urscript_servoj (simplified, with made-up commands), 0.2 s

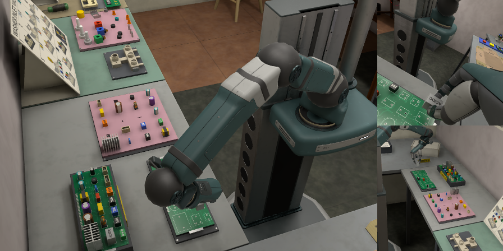R joints 66 47 70 102 -149, 222 -447 101, -32 -2 -95, 1 100 -2, 6, tips 16 31 124, 16 60 126, 7 45 63. Torso joints 541. Base. Camera 791 -680 909, -70 25 -67, 34 94 0
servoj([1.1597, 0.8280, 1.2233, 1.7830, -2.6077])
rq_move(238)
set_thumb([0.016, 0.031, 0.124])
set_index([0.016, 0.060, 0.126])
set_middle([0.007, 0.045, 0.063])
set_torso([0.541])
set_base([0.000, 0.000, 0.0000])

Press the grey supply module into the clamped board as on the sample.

servoj([1.1584, 0.8348, 1.2232, 1.7760, -2.5997])
rq_move(255)
set_thumb([0.017, 0.043, 0.121])
set_index([0.018, 0.048, 0.122])
set_middle([0.007, 0.045, 0.064])
